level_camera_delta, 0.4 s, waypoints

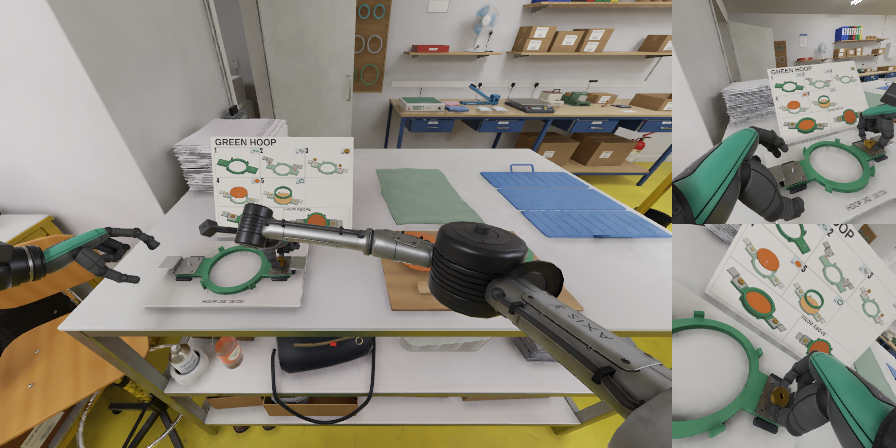R -143 448 417, 0 100 0, 9 0 100, 12, tips 15 28 124, 16 65 125, 6 45 63, -10 43 56, -22 42 51. L -412 373 347, 57 79 22, 1 26 -97, 66, tips 15 -6 124, 24 -87 125, 6 -87 126, -10 -41 66, -21 -39 60. Base. Head 0 38. Camera 496, 0 62 78, 100 0 0

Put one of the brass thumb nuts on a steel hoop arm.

R500500500500500500502t486500500i513500500m500500503r500499503l501499503 L500500500500500500501t500500500i500499500m500500500r500500499l500500500
